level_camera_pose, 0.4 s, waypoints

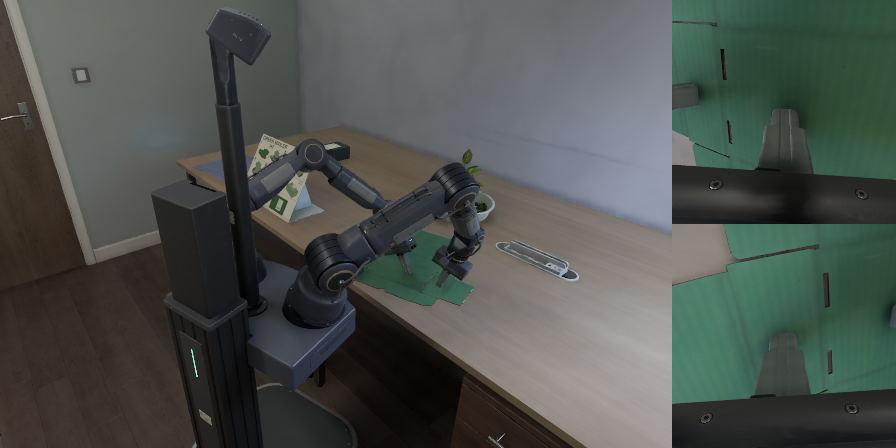R 341 832 1175, -23 95 21, -75 -31 59, 0. L 246 830 1243, 37 88 -29, -69 47 55, 0. Base. Camera 848, 0 46 89, 100 0 0
R585708544477595521425469559000 L562708561537588471431547555000 B500500500

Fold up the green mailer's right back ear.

R586710536480595524438469572000 L567709557531588464442547567000
